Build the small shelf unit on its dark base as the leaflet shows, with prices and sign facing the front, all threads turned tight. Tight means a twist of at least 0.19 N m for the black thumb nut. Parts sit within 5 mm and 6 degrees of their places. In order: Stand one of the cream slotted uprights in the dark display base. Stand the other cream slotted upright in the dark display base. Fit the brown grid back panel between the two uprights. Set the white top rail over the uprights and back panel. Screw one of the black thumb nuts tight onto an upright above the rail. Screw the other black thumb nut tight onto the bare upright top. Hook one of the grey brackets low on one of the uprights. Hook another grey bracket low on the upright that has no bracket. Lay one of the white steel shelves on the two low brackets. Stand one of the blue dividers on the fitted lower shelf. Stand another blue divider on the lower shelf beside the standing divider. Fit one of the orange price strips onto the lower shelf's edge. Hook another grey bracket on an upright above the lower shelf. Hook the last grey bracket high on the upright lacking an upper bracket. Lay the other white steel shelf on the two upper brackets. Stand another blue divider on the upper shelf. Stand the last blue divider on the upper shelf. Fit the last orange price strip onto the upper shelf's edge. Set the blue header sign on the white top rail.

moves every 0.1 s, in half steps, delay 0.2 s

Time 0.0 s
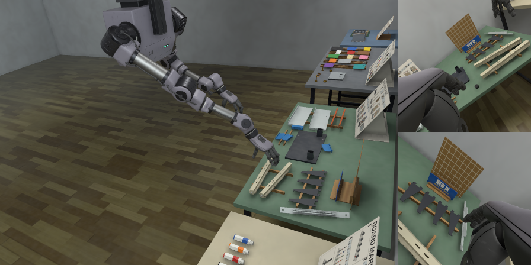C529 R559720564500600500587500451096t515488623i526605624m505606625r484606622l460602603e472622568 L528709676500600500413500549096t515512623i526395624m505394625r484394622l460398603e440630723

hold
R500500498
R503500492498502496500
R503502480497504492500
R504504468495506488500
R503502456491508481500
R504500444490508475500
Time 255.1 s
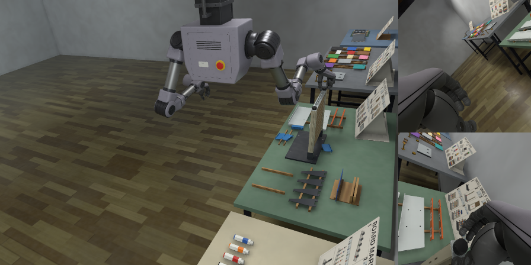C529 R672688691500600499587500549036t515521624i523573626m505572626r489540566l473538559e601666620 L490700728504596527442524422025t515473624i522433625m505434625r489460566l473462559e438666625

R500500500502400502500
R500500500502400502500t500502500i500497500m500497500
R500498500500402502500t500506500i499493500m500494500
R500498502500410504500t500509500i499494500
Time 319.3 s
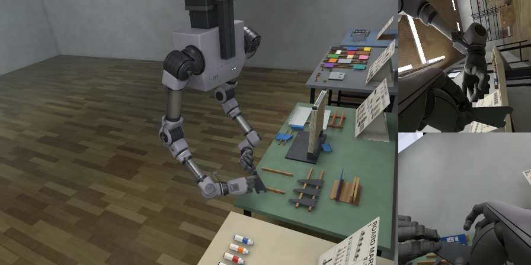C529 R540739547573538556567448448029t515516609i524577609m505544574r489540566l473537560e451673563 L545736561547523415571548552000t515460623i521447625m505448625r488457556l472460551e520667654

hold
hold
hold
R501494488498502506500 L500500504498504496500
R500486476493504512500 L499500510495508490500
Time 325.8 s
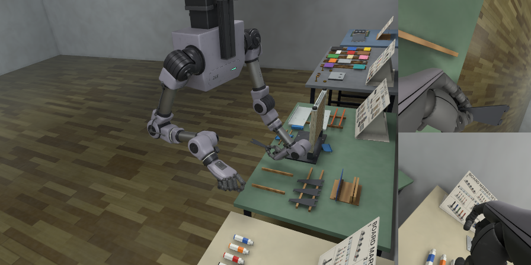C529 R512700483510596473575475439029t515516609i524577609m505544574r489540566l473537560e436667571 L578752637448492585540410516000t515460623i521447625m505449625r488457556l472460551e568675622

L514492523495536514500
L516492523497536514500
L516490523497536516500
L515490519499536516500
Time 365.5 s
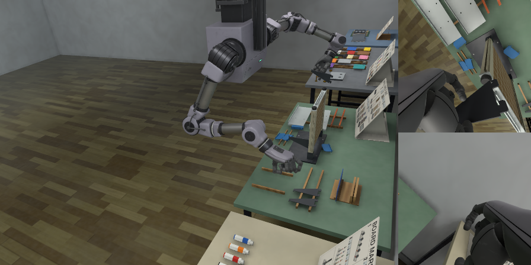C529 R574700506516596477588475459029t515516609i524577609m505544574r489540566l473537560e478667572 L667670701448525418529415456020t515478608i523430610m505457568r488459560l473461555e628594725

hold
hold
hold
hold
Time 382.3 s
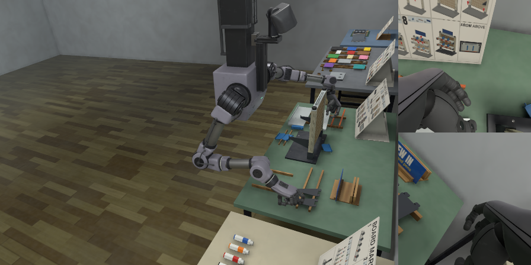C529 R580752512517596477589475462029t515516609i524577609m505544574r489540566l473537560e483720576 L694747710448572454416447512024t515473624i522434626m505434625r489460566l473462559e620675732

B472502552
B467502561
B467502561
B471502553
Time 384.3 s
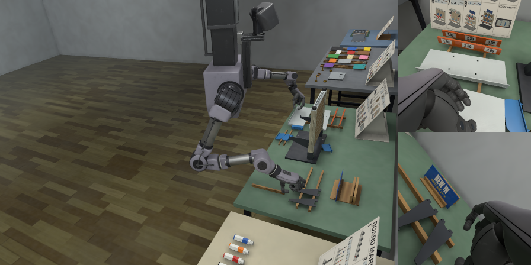C529 R589752535522596483596475486029t515516609i524577609m505544574r489540566l473537560e479720572 L653750757469581451407463498024t515473624i522434626m505434625r489460566l473462559e571678757

L530514500510518467500
L530514498510518467500
L528514496512518469500
L528514496514516469500
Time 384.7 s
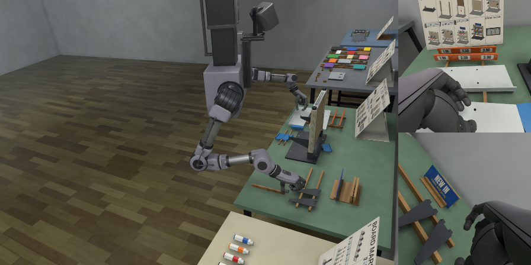C529 R589752535523596483596475486029t515516609i524577609m505544574r489540566l473537560e479720572 L660754757483590460402486510024t515473624i522434626m505434625r489460566l473462559e571681756

L530512494514516467500
L530510494514516467500
L531512492514516469500
L529512490514514469500
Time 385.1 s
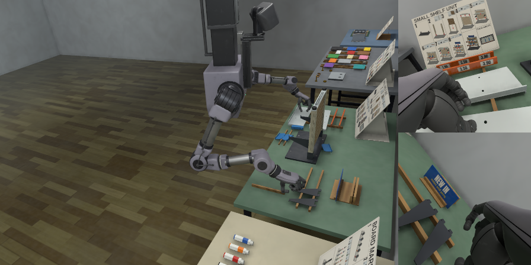C529 R589752535522596483596475486029t515516609i524577609m505544574r489540566l473537560e479720572 L667757757501596470403508522024t515473624i522434626m505434625r489460566l473462559e571685754

L529512488516512469500
L525512490516512473500
L521510489512508479500
L515506493509506485500
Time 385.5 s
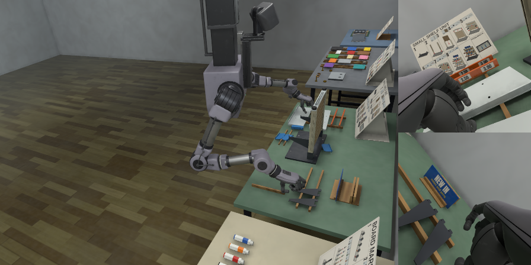C529 R589752535522596483596475486029t515516609i524577609m505544574r489540566l473537560e479720572 L674759755520596480410526534024t515473624i522434626m505434625r489460566l473462559e572689751

L508502497505504490500
hold
hold
hold
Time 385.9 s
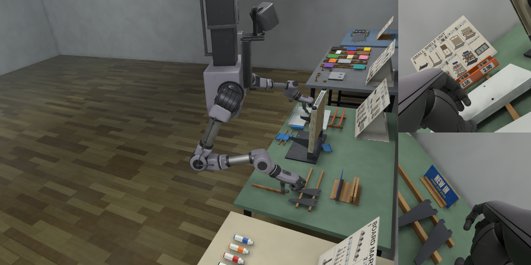C529 R589752535522596483596475486029t515516609i524577609m505544574r489540566l473537560e479720572 L678761754531594485415534541024t515473624i522434626m505434625r489460566l473462559e573691749

L500506500
L502512498
L504516498
L504516498
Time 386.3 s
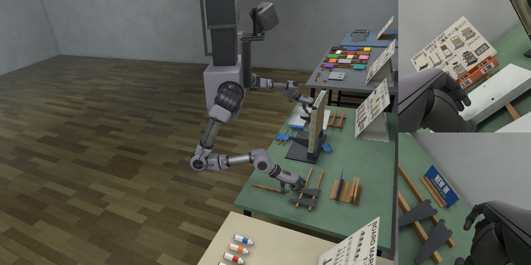C529 R589752535522596483596475486029t515516609i524577609m505544574r489540566l473537560e479720572 L678761754531594485415535541024t515473624i522434626m505434625r489460566l473462559e574691749

L506518498
L506520496
L506518496
L504514498
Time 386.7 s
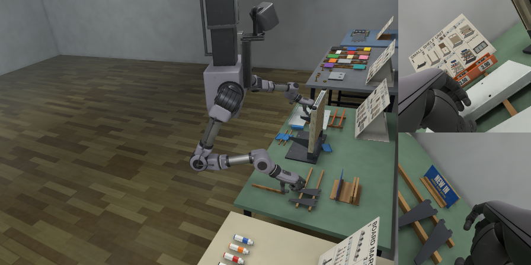C529 R589752535522596483596475486029t515516609i524577609m505544574r489540566l473537560e479720572 L679765753531594485415535541024t515473624i522434626m505434625r489460566l473462559e576694746

L502512500
L502508498
hold
hold
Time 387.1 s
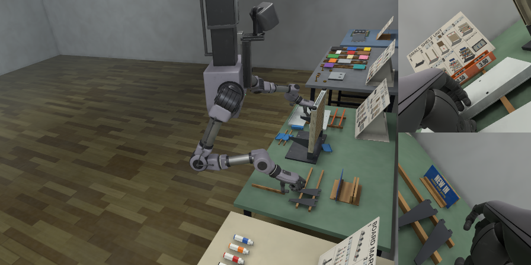C529 R589752535522596483596475486029t515516609i524577609m505544574r489540566l473537560e479720572 L680768753531594485415535541024t515473624i522434626m505434625r489460566l473462559e579695743

Lt500498500i500502500m500502500
Lt500495500i499506500m500505500
Lm500505500
Lt500495500i499506500m500505500
Lt500495500i499506500m500505500
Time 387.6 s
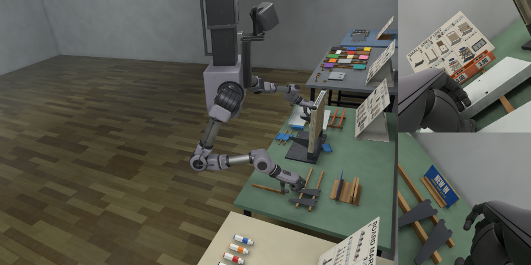C529 R589752535522596483596475486029t515516609i524577609m505544574r489540566l473537560e479720572 L680768752531594485415535541020t515471625i522436626m505436625r489460566l473462559e579696742

Lt500495500i499506500m500505500
Lt500495500i499507500m500505500
Lt500495500m500505500
Lt500495500i500502499m500505500
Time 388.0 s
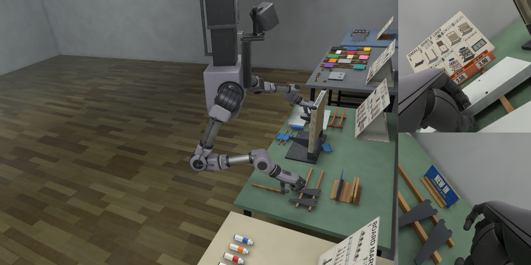C529 R589752535522596483596475486029t515516609i524577609m505544574r489540566l473537560e479720572 L680768752531594485415535541007t515465625i521444626m505443626r489460566l473462559e579696742

Lt500494498i499506498m500503498
Lt502482492i499512495m500507495r500500498l500500498
L500496500t503472486i499518493m500513492r500500497
L502490500t504469484i498519491m500514491r500500497l500500497
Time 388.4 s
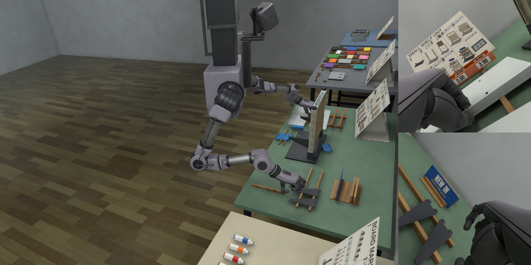C529 R589752535522596483596475486029t515516609i524577609m505544574r489540566l473537560e479720572 L680768752531594485415535541000t515462625i521446626m505446626r489460566l473462559e579696742

L502478502m500514492r500500497
L502470502i498519491r500500497l500500498
L500466502t505471485r500500497l500500498
L500470500r500499497l500500498
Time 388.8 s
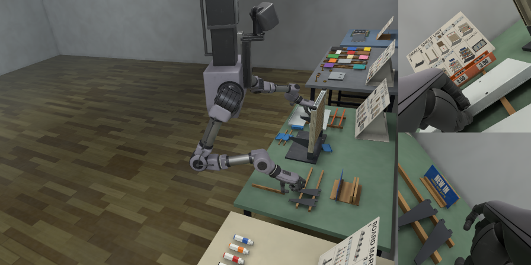C529 R589752535522596483596475486029t515516609i524577609m505544574r489540566l473537560e479720572 L680767752531594485415534541000t514460624i521448626m505447625r489460562l473462556e578695743

L500480500
L502492500r500499498l500499498
hold
Lr500499498l500499498
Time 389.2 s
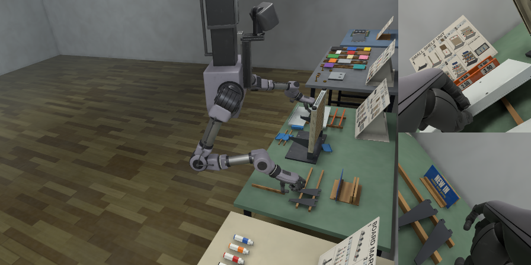C529 R589752535522596483596475486029t515516609i524577609m505544574r489540566l473537560e479720572 L679761753531594485415534541000t515459624i521448626m505447625r488459558l473462554e575692747

hold
hold
Lr500499499l500499499
L502498500
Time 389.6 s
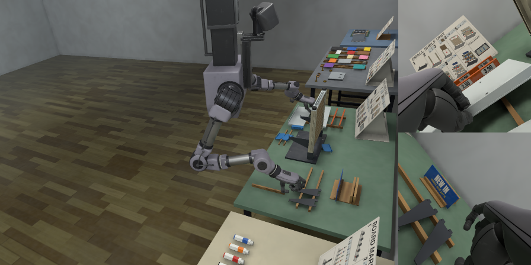C529 R589752535522596483596475486029t515516609i524577609m505544574r489540566l473537560e479720572 L680761753531594485415534541000t515459624i521448626m505447625r488458556l472461552e575692747

hold
hold
hold
L506482496498502498500
L511468491496504496500
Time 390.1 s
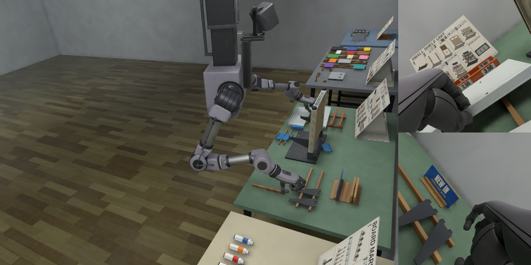C529 R589752535522596483596475486029t515516609i524577609m505544574r489540566l473537560e479720572 L680761753531594485415534541000t515459624i521448626m505447625r488457555l472460551e575693747

L519452483496504494500
L526446476495502492500
L537440464493502489500
L545440457493502487500t506471485
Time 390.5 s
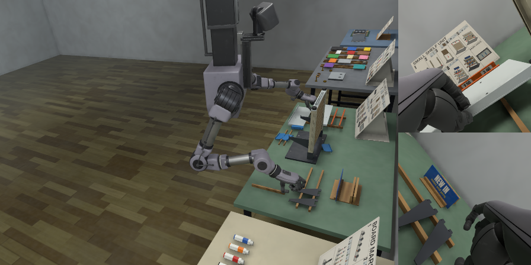C529 R589752535523596483596475486029t515516609i524577609m505544574r489540566l473537560e479720572 L682755750532593483417537542000t515460624i521448626m505447625r488457555l472460551e575691748

L553440452493502487500
L556442450493500489500
L551448453495500492500
L547456461496502494500
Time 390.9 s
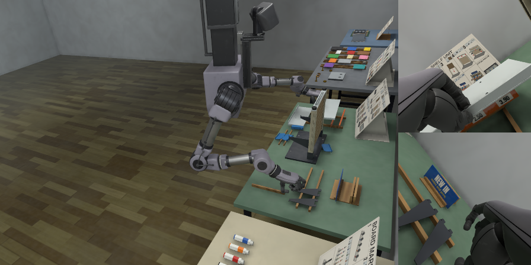C529 R589752535522596482596475486029t515516609i524577609m505544574r489540566l473537560e479720572 L691743742539589478421545541000t515460624i521448626m505447625r488457555l472460551e578690748

L538466471
L529472480498500496500
L515484489
hold
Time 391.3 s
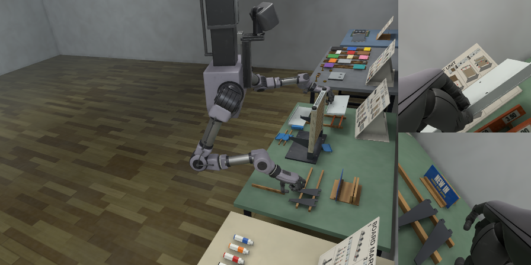C529 R589752535522596482596475486029t515516609i524577609m505544574r489540566l473537560e479720572 L701734733542587475423549540000t515460624i521448626m505447625r488457555l472460551e584693742

hold
hold
hold
B494495507
